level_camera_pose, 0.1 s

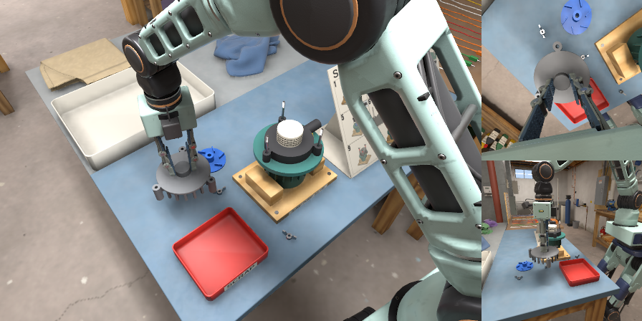R -147 559 468, 0 100 0, 96 0 29, 34. Base. Camera 724, -2 76 65, 100 3 0
R463640367500600500596500529034 B500500500

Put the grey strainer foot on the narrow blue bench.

R460652366499600501596500529024
